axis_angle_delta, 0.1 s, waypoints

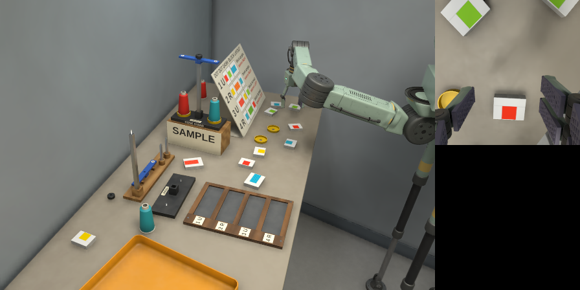R 658 -302 94, 0 1 -100, -90 -44 0, 72. Base. Camera 595 1288 859, 20 -82 -54, -97 -26 3

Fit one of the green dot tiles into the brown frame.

position: -0.7 -7.4 -0.8; rotation: -0.03 0.00 -1.00 18.7
